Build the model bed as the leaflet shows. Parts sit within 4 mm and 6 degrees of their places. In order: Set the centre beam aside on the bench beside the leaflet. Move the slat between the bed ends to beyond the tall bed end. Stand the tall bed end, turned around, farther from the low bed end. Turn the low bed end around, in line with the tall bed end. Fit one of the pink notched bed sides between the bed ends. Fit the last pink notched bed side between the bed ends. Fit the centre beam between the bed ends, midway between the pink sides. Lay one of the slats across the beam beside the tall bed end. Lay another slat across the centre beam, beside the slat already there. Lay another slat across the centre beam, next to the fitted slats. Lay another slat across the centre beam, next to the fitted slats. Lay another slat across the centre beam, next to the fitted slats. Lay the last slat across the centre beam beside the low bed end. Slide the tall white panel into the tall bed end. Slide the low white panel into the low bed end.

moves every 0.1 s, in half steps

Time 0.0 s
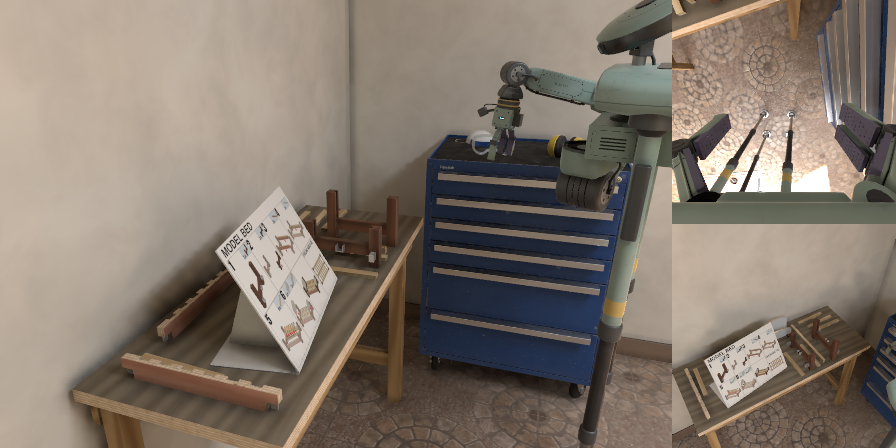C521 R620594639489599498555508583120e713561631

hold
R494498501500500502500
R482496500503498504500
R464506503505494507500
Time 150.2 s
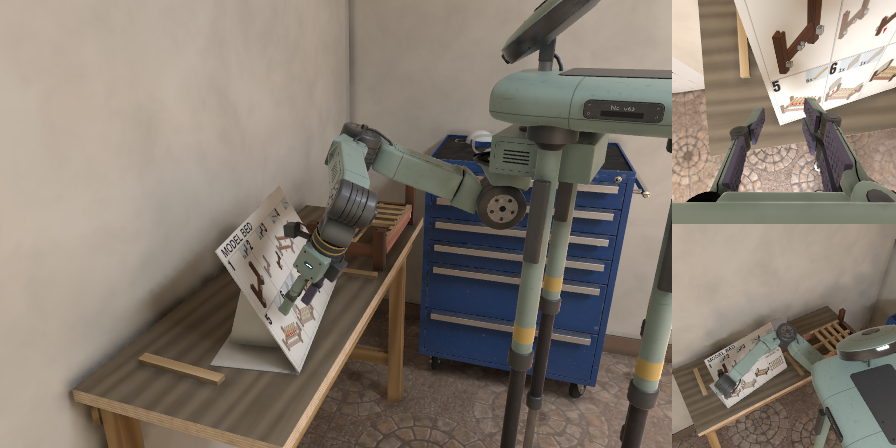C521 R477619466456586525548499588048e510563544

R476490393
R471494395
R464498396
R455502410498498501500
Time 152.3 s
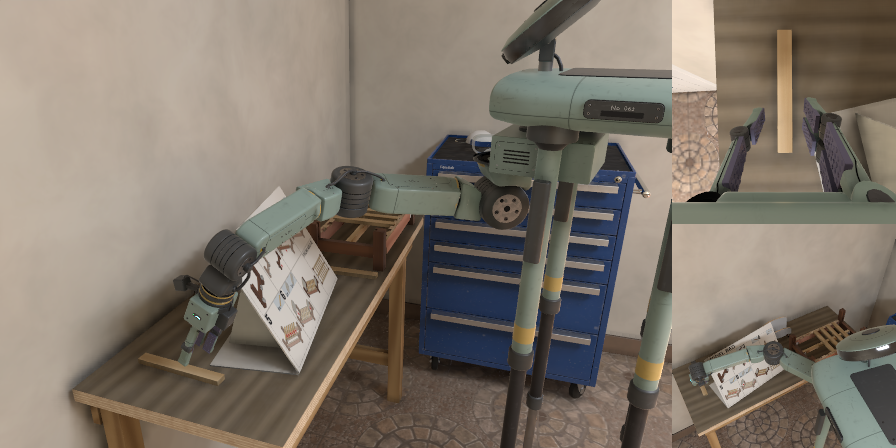C521 R427645467460590518540500592048e505585529

R499514503499498498500
R497526503
R495536504
R495536504
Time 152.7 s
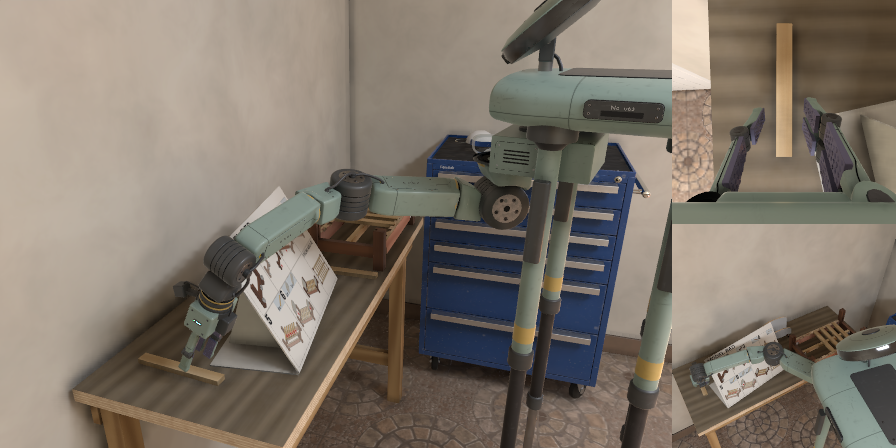C521 R427649467460590517539500592048e505587529

R496532502
R496526502
R498514501
hold
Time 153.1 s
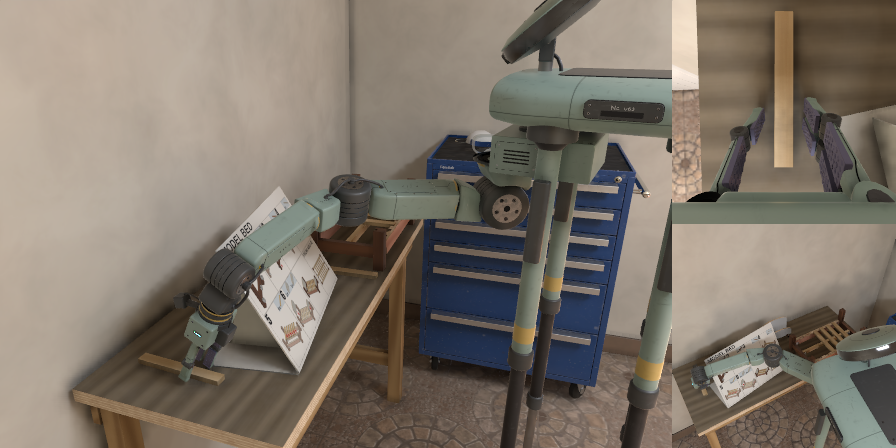C521 R426655468460590517539500592048e505590529

R500500500
R500500500500500500460
R500500500500500500460
R500500500500500500460
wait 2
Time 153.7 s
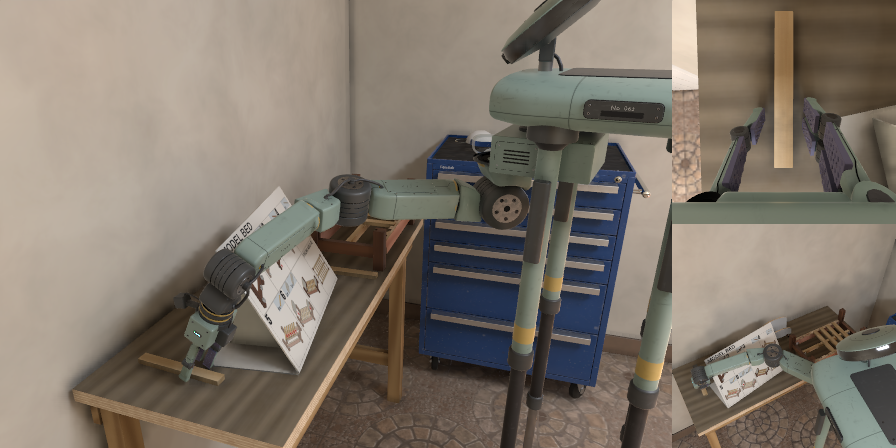C521 R426655468460590517539500592047e505590529

R500500500500500500460
R500500500500500500461
hold
hold
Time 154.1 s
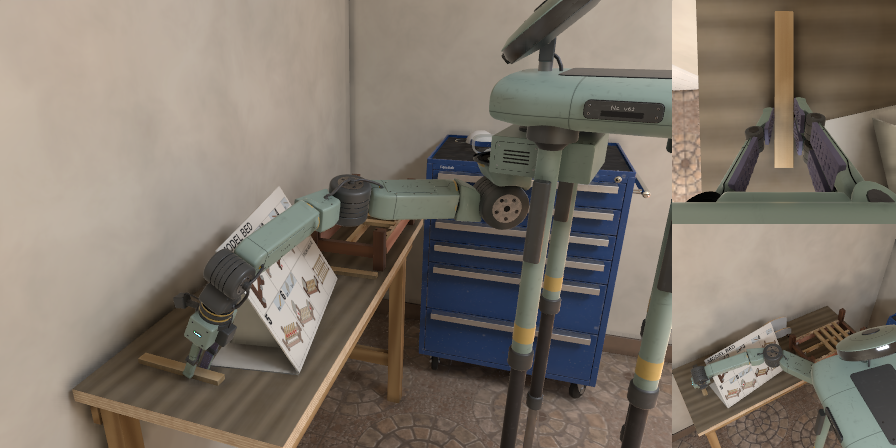C521 R426655468460590517539500592024e505590529

hold
hold
hold
hold
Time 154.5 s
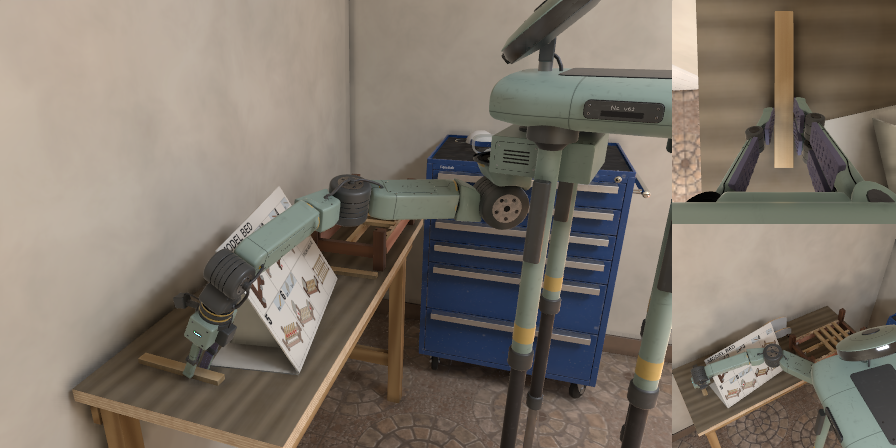C521 R426655468460590517539500592023e505590529

hold
R500482496
R501462491
R502436475500498500500
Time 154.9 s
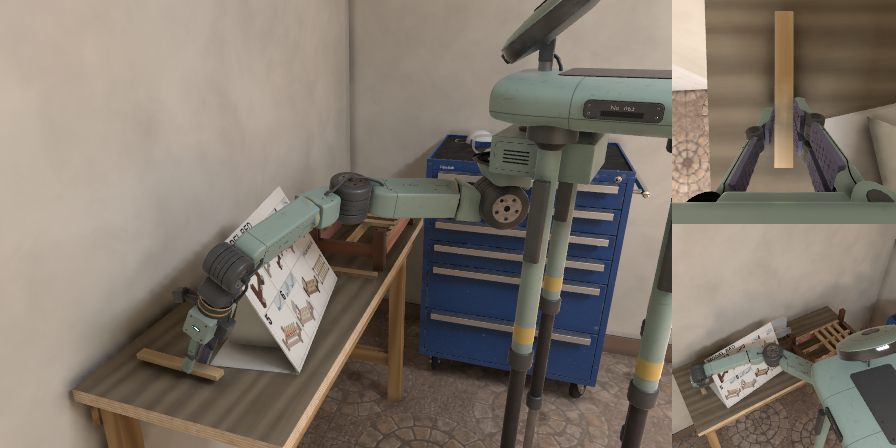C521 R426651467460590517539500592023e505588528

R503420460501496502500
R506408447499496503500
R508402447
R511398450498496501500
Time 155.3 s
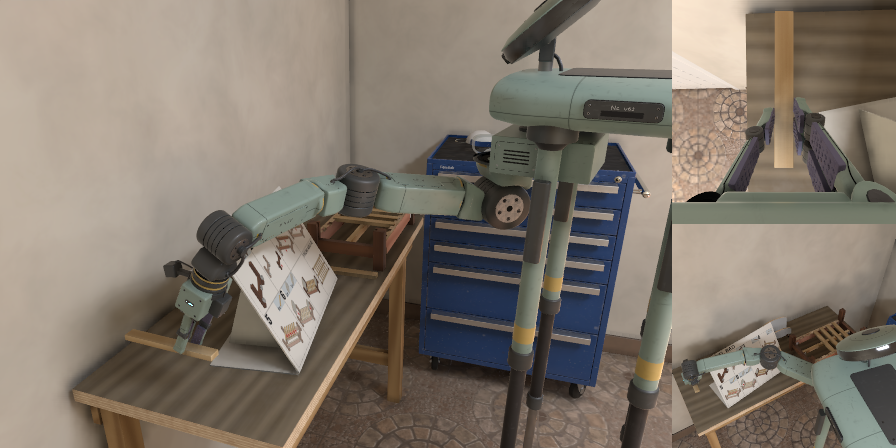C521 R427633458459590516537501593023e508581519

R515394454
R519394464499496503500
R524392475499496503500
R530394494499496503500
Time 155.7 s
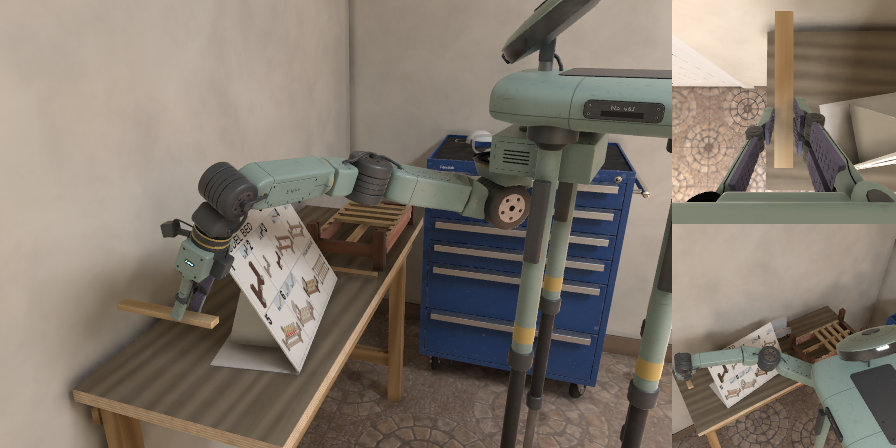C521 R431611450458590513534502594023e513572511

R538396512
R543406536498498501500
R548420558
R550434577497500499500
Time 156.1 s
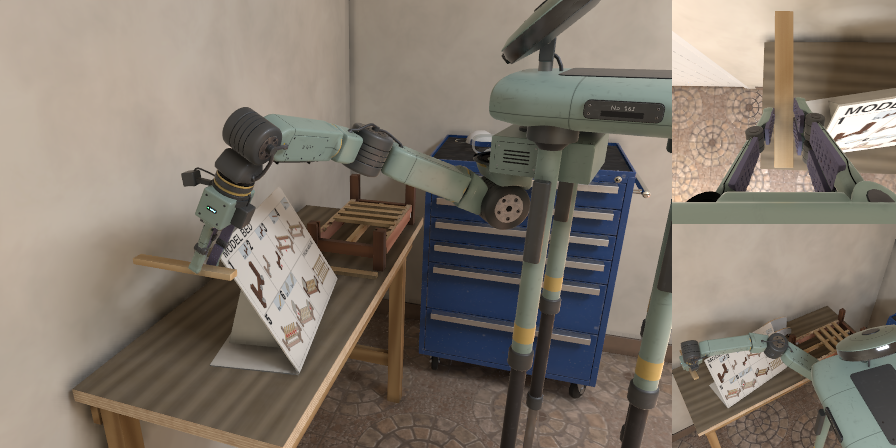C521 R441589458456589511532504595023e514560522

R550446587
R551458594499500498500e499482616
R550466598499500498500e498498614
R548472603497500499500e507498614
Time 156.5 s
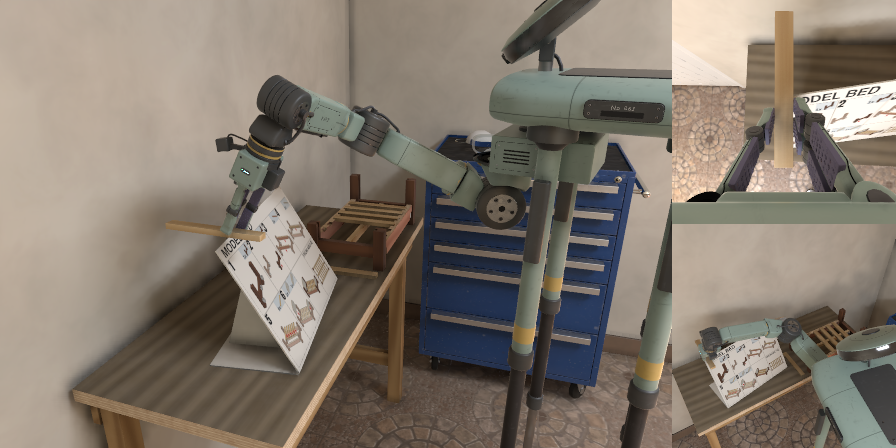C521 R452581477456589510532506595023e514554546

R546476604
R548480603499502498500
R547484602499502498500
R546490604499502498500
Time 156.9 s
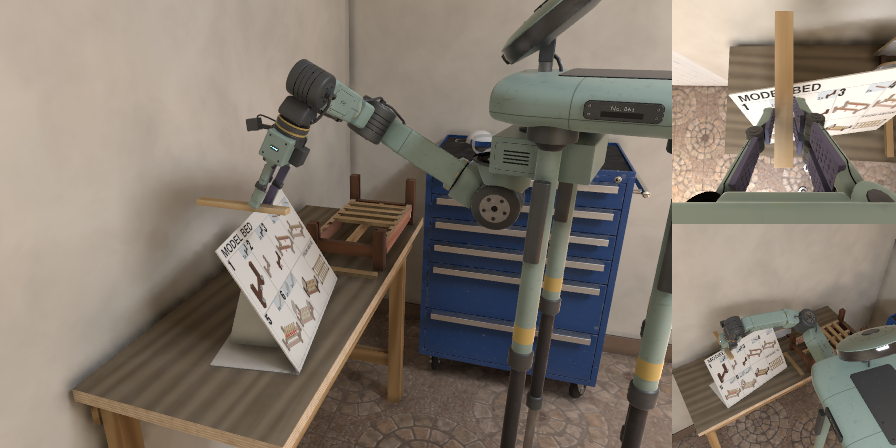C521 R462576498455589509532507594023e520552569

R545492607497502499500e539510603
R546494609e543516601
R546496604e549518594
R546500604500502500500e563512593
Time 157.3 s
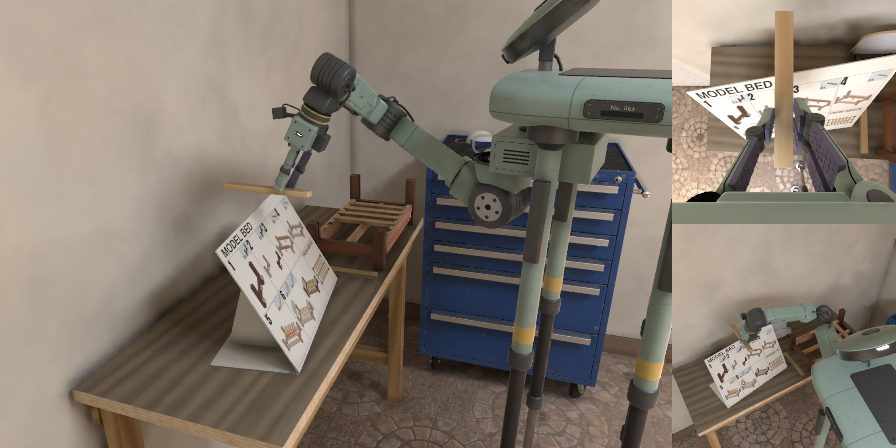C521 R470575517455589508533508594023e529555590

R547502606498502501500e572516593
R547506606498502501500e571526590
R548508608498500501500e572540587
R547512606499500503500e579544584
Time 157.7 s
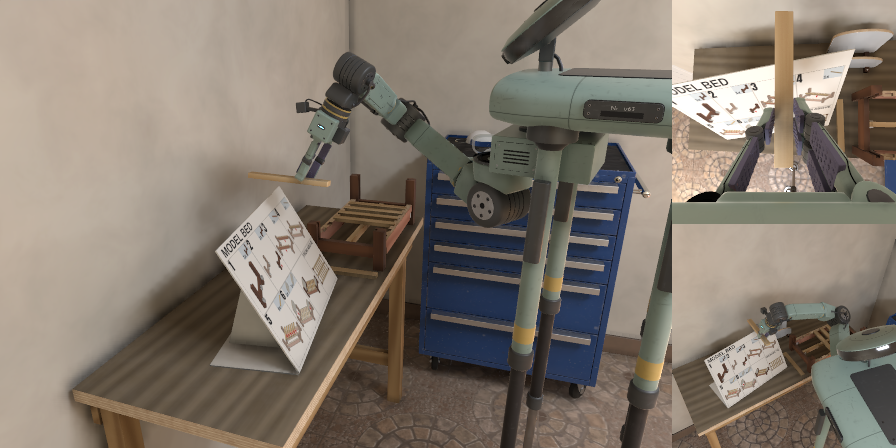C521 R480576539453588507533510594023e544560609

R549518605499500503500e596536579
R550522603497500503500e614524569
R552528602e617536566
R550534598497500503500e618542554
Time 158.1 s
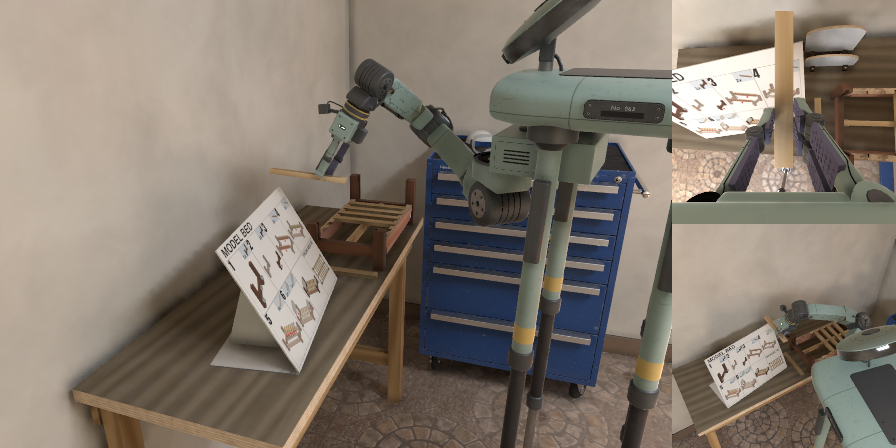C521 R490580560451587506532512594023e566567624

R550540596e622548546
R551544594498500501500e613560537
R552544591496500500500
R552548591
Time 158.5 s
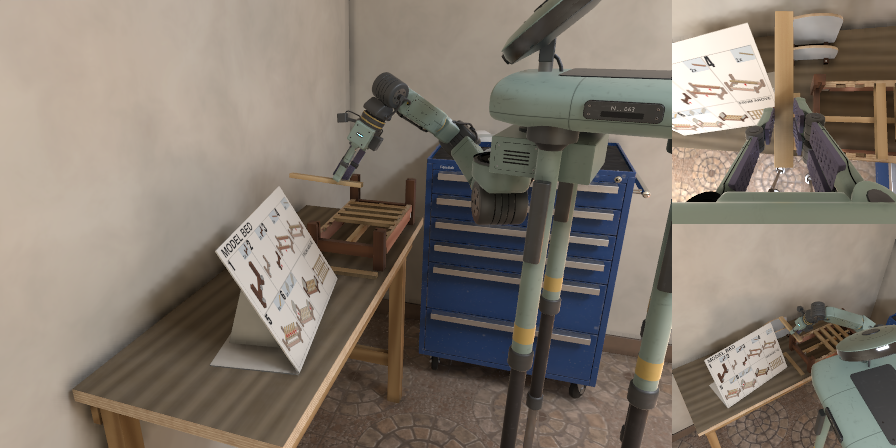C521 R502590582449586503532515594023e589580632

R552550591497502497500
R551552589
R550554587498502494500
R549560584498502494500e585558486
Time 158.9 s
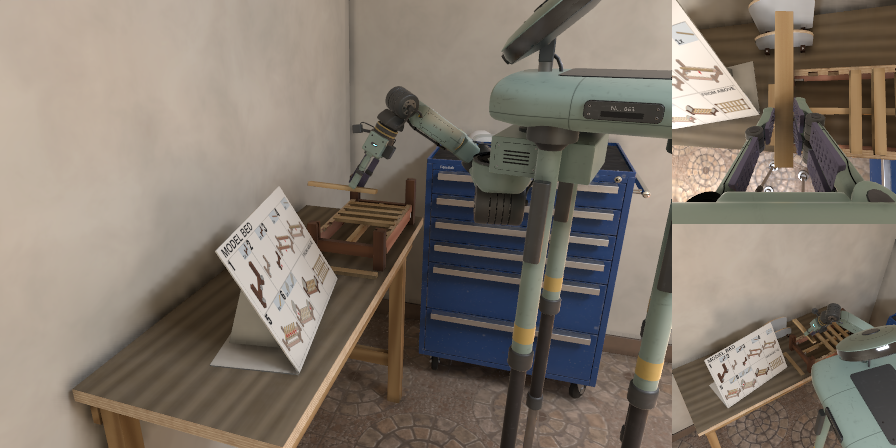C521 R513601600451587501533517593023e607597633

R548566582498502494500e586548479
R545574574498502494500e579552475
R540582568498502494500
R529588553498502494500
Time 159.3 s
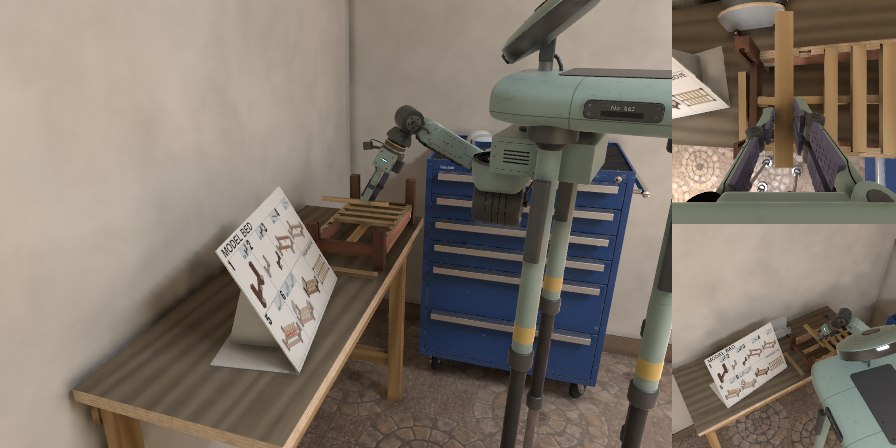C521 R521617615454589500534518592023e623609628

R523590538
R513574521
R507556510
R502530504
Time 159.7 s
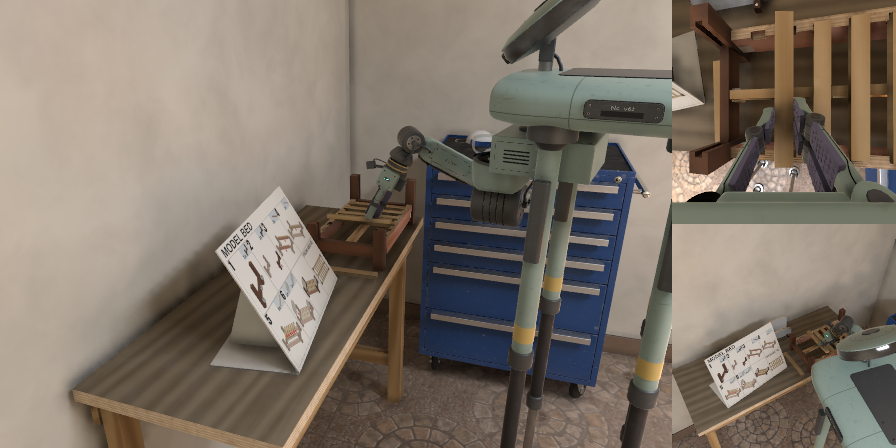C521 R524631619455589500535518592023e630620623

hold
hold
hold
R499508498
R501518497
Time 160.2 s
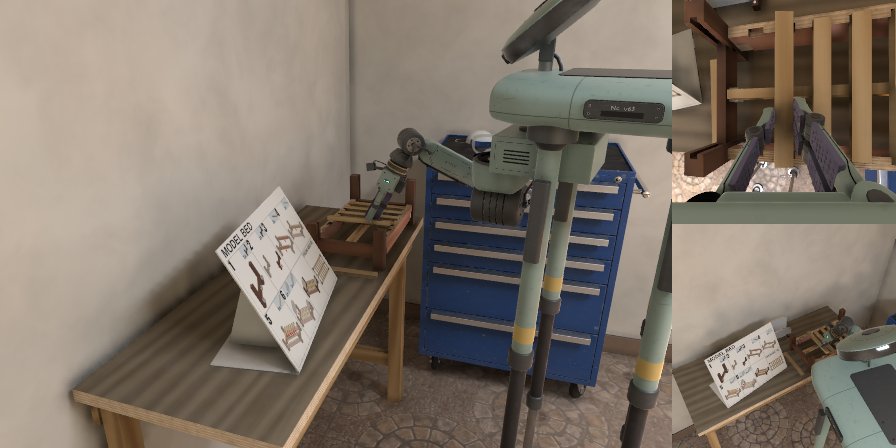C521 R524632619455590500535517592023e630621622

R501518497
R500512500
R497506503
R495504504
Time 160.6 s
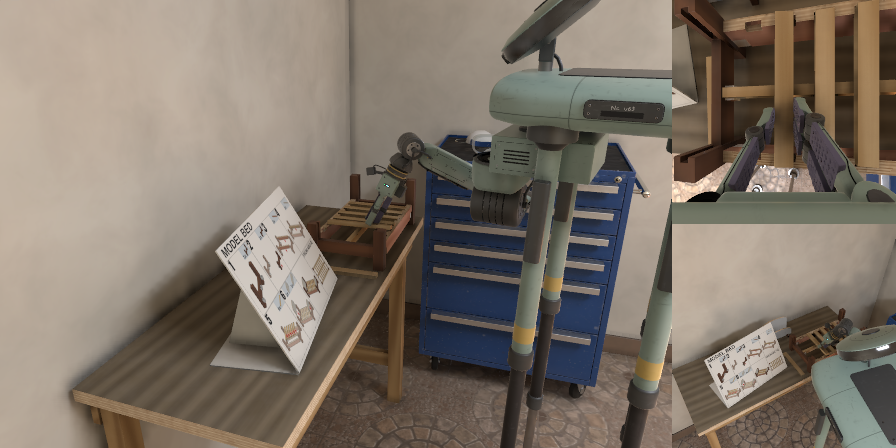C521 R524635619455590500535517592023e630623622

R496504502
R500504500501500502500
R503504501503500503500
R503504501504500500500
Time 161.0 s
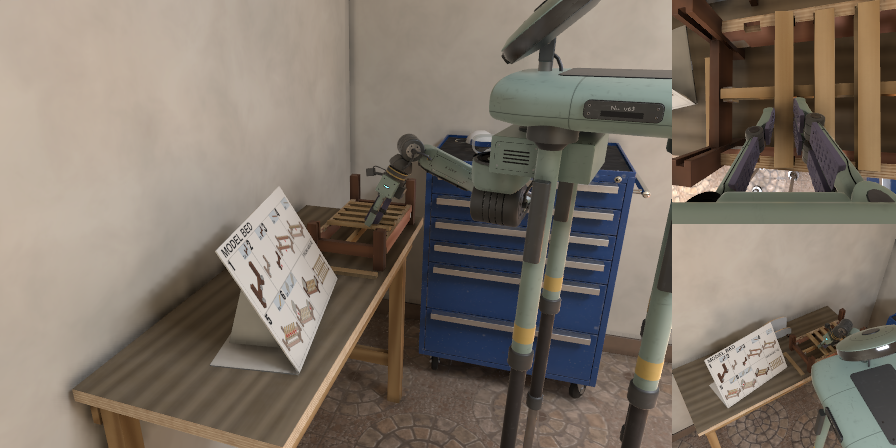C521 R523636620455589501535517592023e631624621

R502504499511500495500
R498506496518500492500
R498506494523500492500
R498506494519500494500
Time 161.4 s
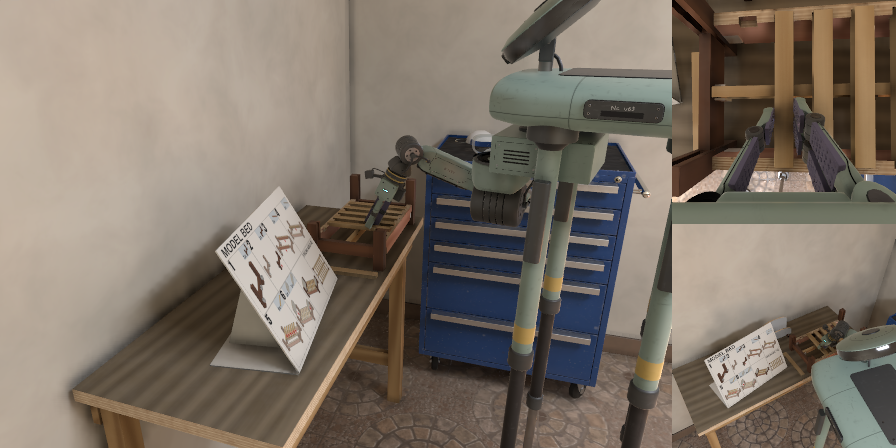C521 R523637619458590511535505593023e630621623

R498504496511500495500
hold
hold
R500500500498500501515
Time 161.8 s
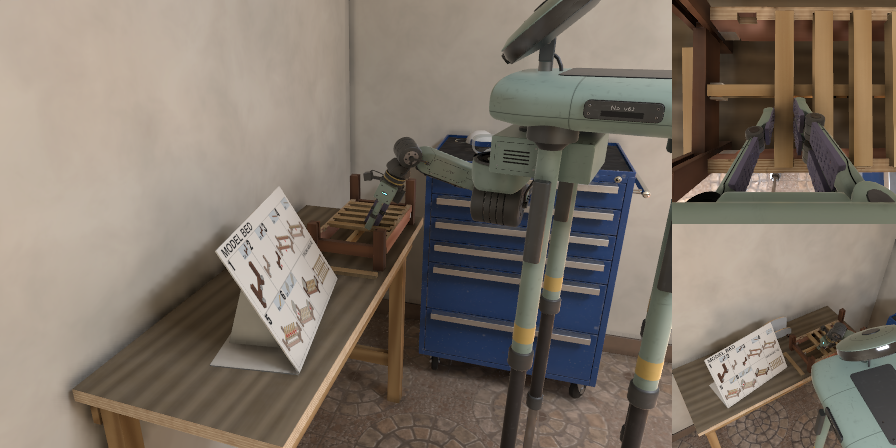C521 R523638619460590516535500594023e629619624

hold
R500500500500500500500
hold
hold
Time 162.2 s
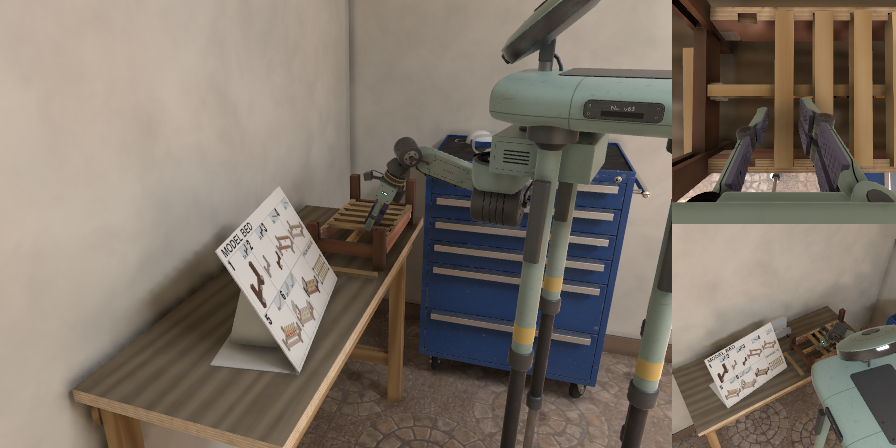C521 R523638619460590515535500594038e629619623

hold
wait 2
R504482498
R507464495500500500504
R502458488
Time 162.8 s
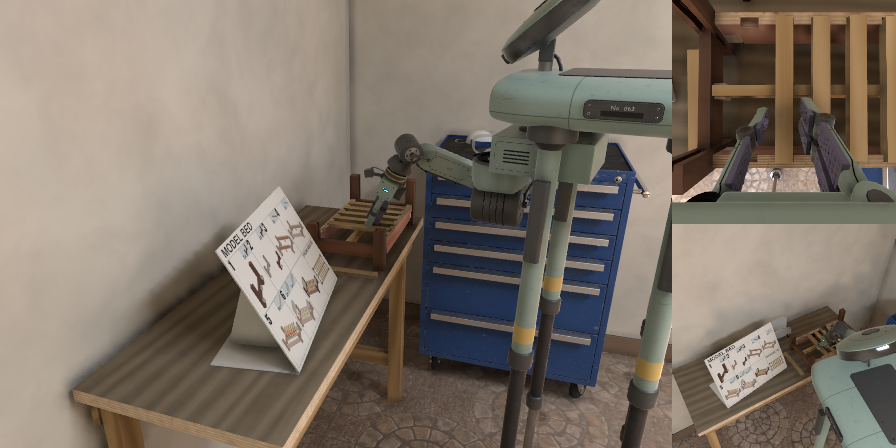C521 R524634618460590515535500594038e629617624

R489466479501500502500
R470476460502498506500
R456488447503498507500e448492520
R456494447
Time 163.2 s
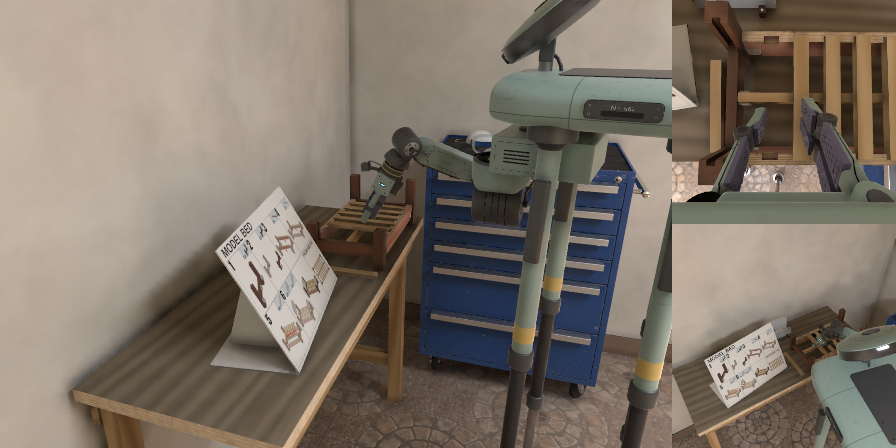C521 R519629611457589516535499594042e622613628

R461496454500500504500
R463488453499500503500
R459480444499498498500
R454470433498498496500
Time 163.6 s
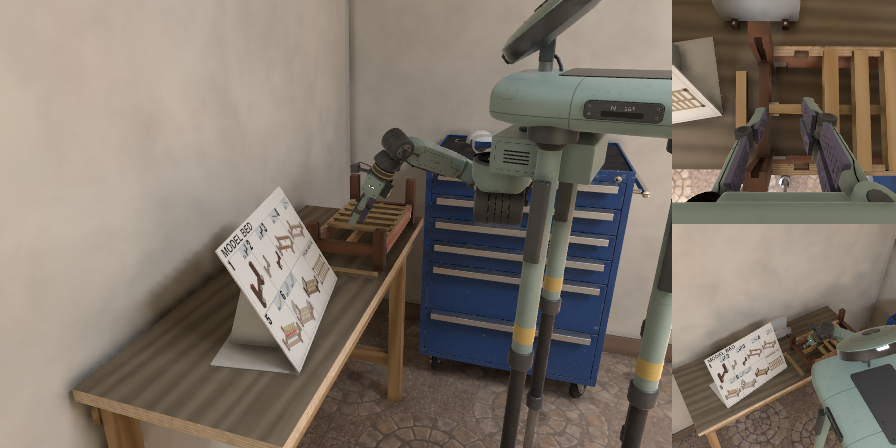C521 R510626600456588516534500594042e609608632

R452466429498498494500
R456480436498498494500
R458502448498498494500
R463534464498498496500
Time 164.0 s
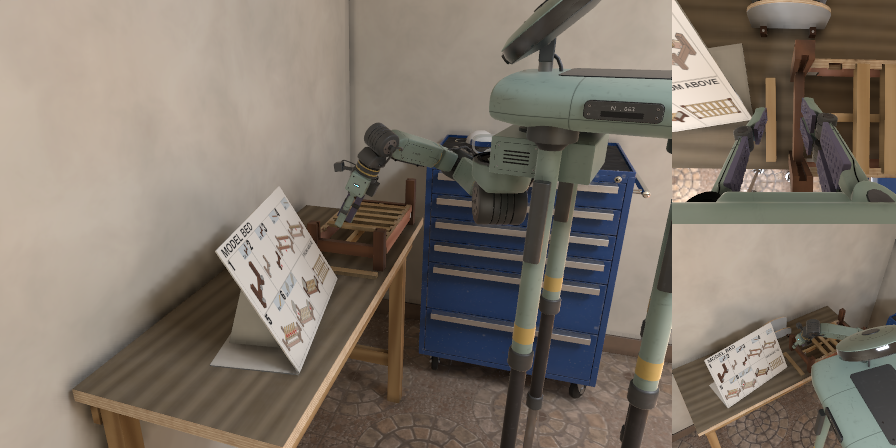C521 R501622587460590515533500594042e590599634

R465560474
R469582483499498498500e474546496
R475588491
R484572498
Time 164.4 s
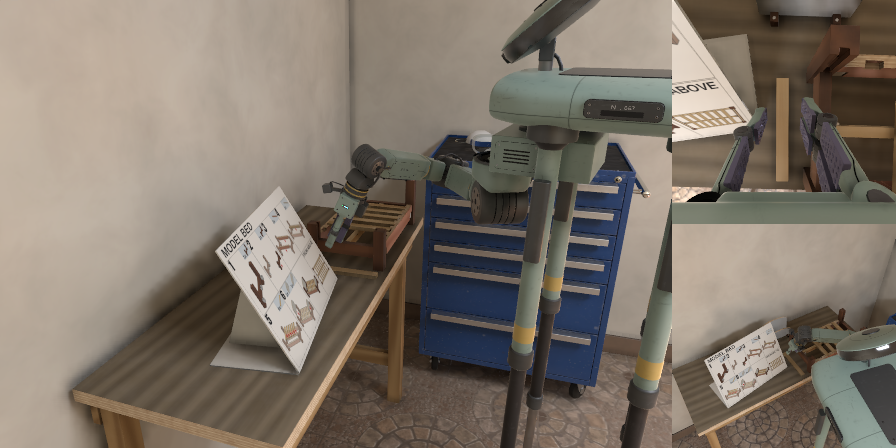C521 R494638583461591514532499595042e583605633

R490552502
R494528502
hold
R500500500
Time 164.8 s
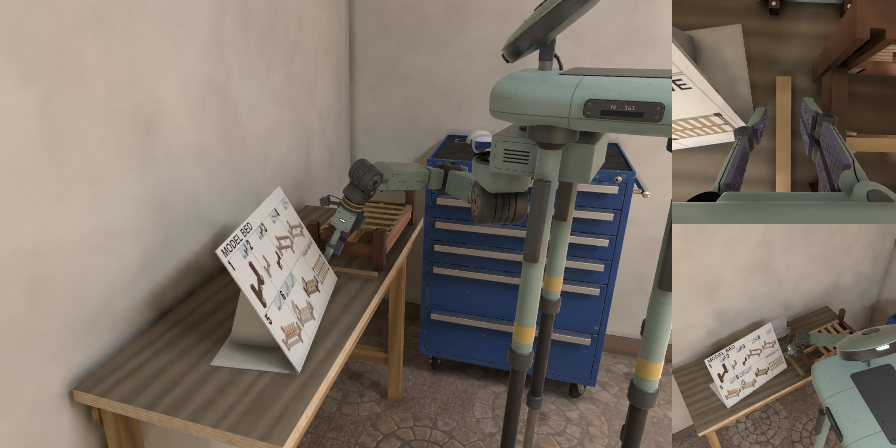C521 R493645583461591514532500595042e583609632

hold
R500502500
R498514501
R496526502498500501500
R496534502
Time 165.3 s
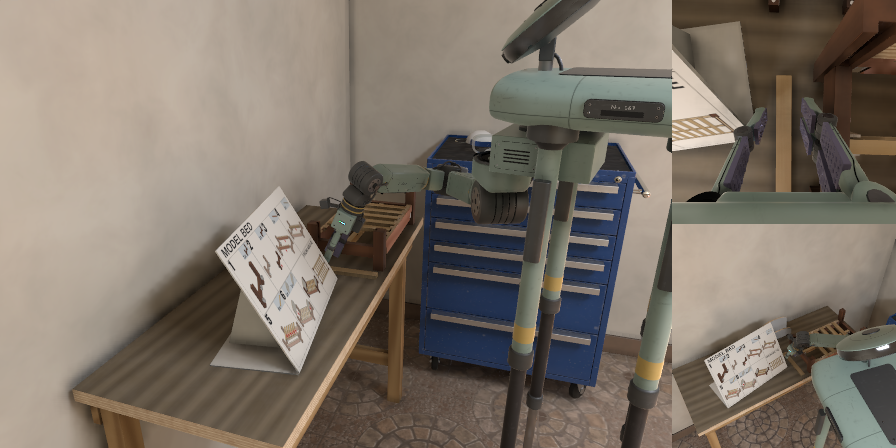C521 R493646583461591513532500595042e584611632

R494536502
R494534501
R496528500
R498516501
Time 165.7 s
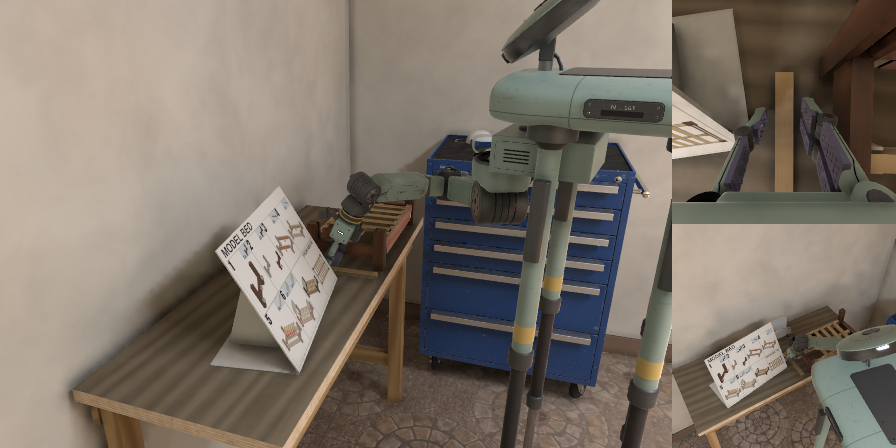C521 R491654584461591513532500595042e585614631

hold
hold
R500500500500500500460
R500500500500500500460
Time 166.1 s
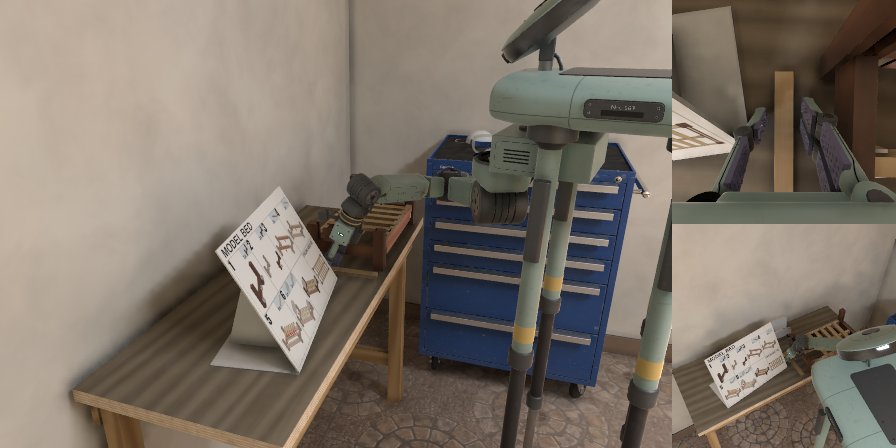C521 R491655584461591513532500595041e585615631

R500500500500500500460
hold
hold
hold
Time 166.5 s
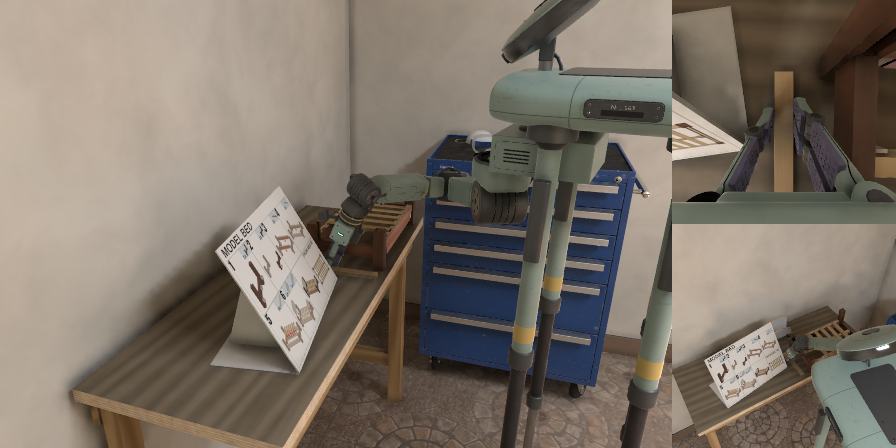C521 R491655584461591513532500595023e585615631

hold
hold
hold
hold
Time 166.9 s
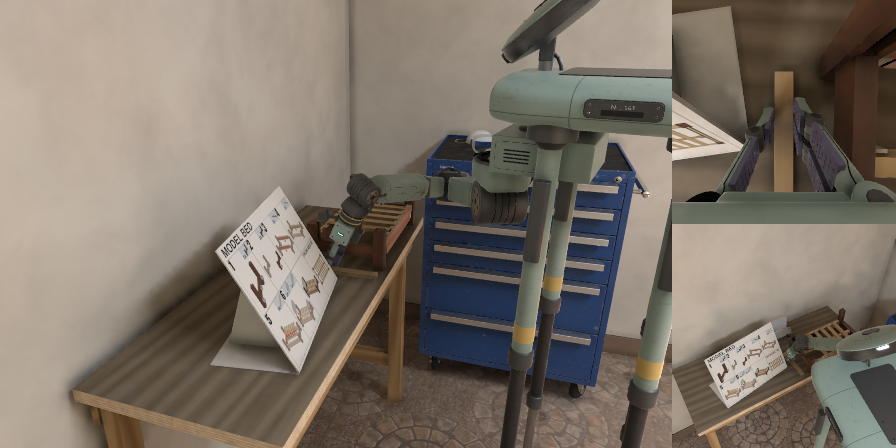C521 R491655584461591513532500595023e585615631

R500480500
R502456499
R504428498
R506412499
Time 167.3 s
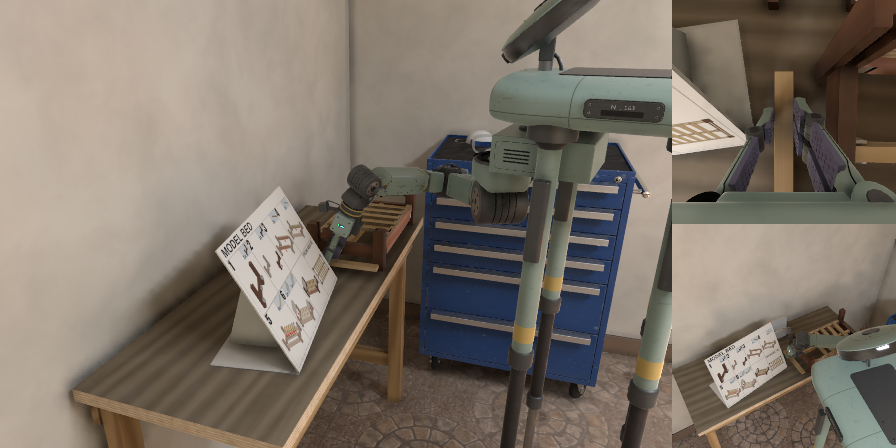C521 R492647584461591513532500595023e584610632

R512398502499502498500
R519394505497502499500
R529408512495502498500
R535426522493504499500e536458504
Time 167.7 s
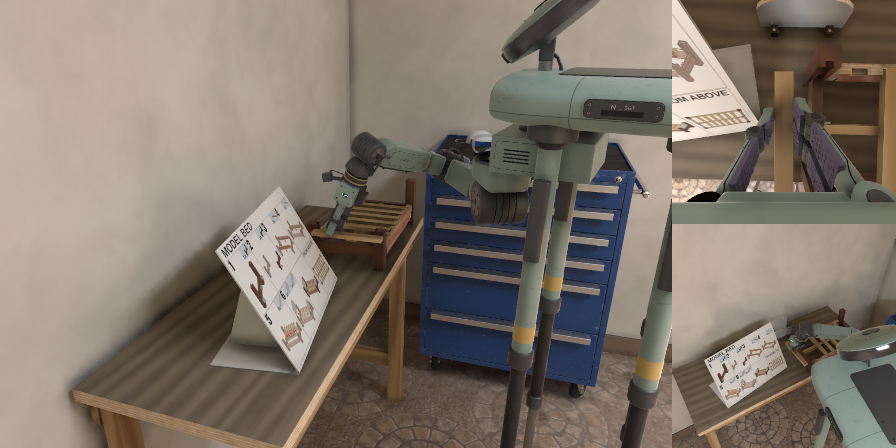C521 R496626585461591512533502594023e584599633

R529452542491504499500e561468505
R521472560490502502500e571494503
R524488572486500504500
R529498573485500506500
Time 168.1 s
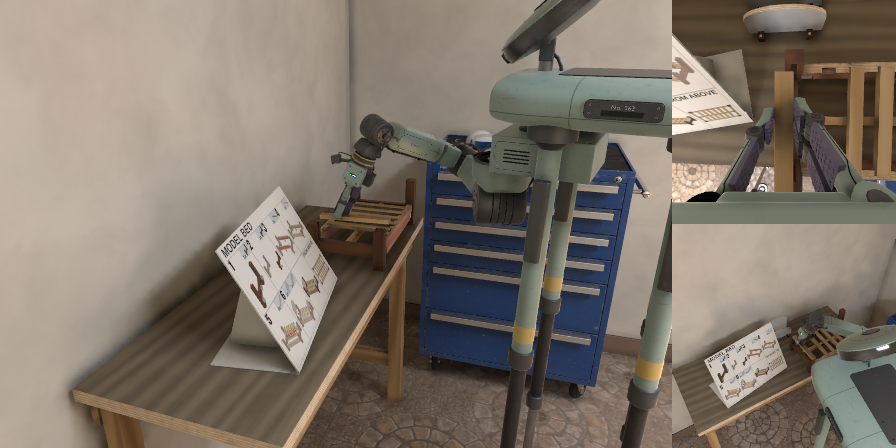C521 R500619594461592507535508594023e597598634

R517510575488502507500
R502522575492502506500
R488540564
R484552550498502501500
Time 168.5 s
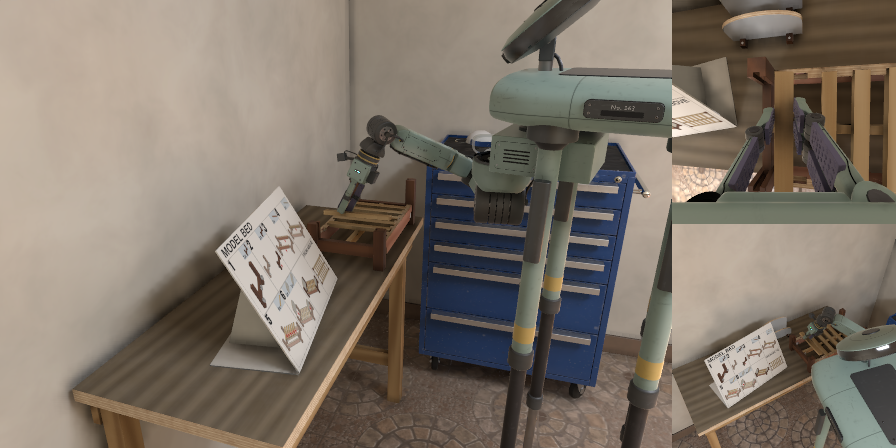C521 R502623610457590499534517592023e607607632

R487554531
R493546514
R498528505
hold
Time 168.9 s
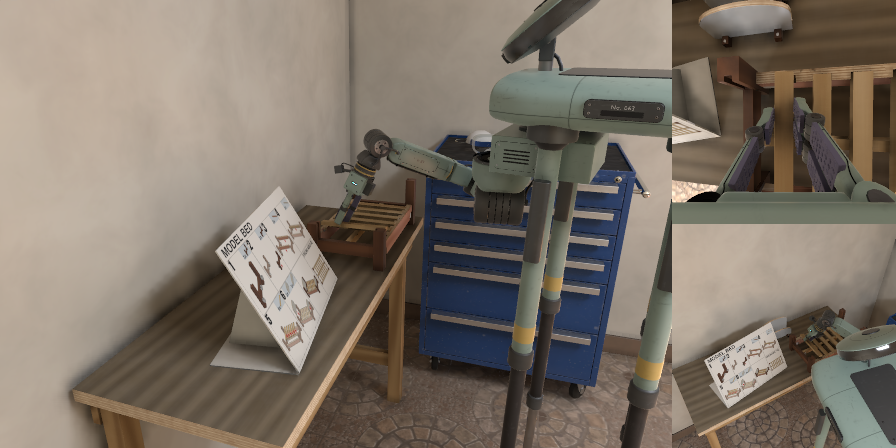C521 R501632615457590499535518592023e609613631

hold
hold
R501510497
R500520496499498498500
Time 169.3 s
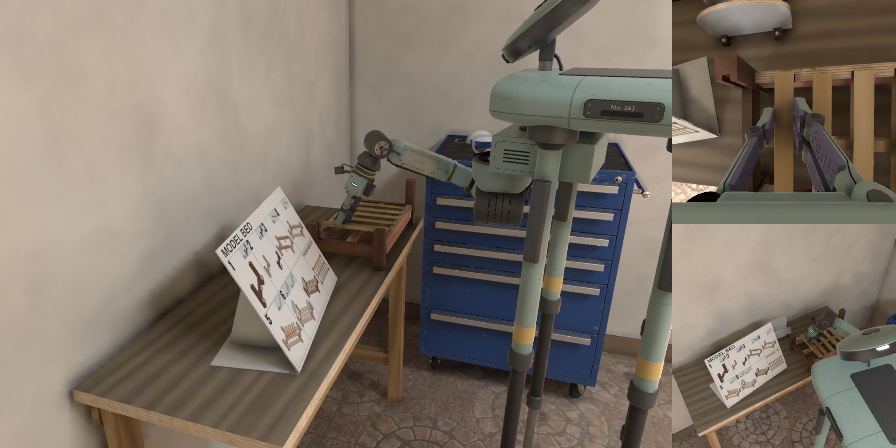C521 R501633615457590499535517592023e609613631

R499520498
R500512500499500498500
R498506501
R496504502
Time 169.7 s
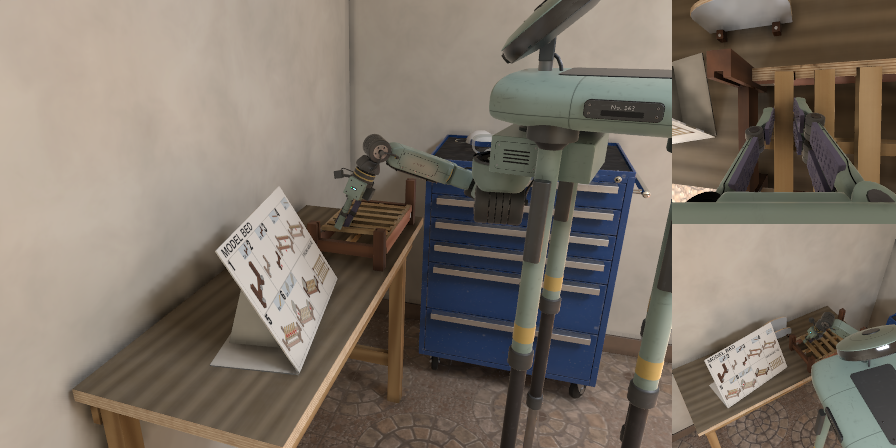C521 R500636615458591499535518592023e609615631

R496502502501500502500
R500502500502500504500
R503502501
R503502501504500500500
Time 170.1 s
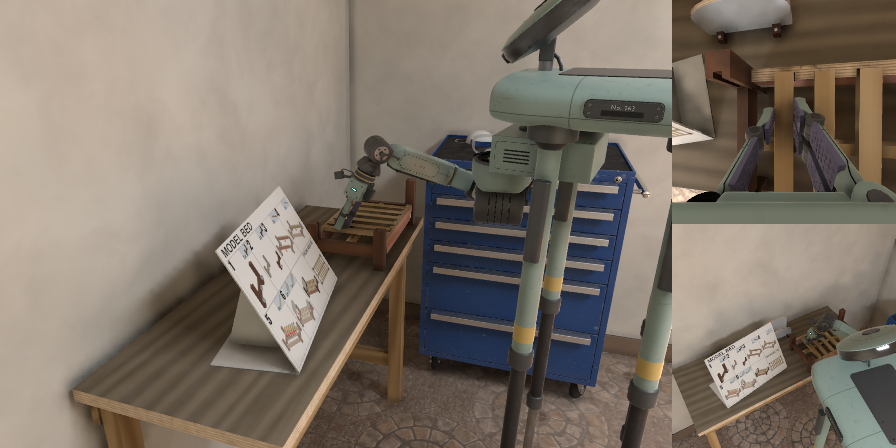C521 R500637615456590500535517592023e609616630

R500504500513500495500
R498506496520500491500
R498506494522500491500
R498506496519500494500
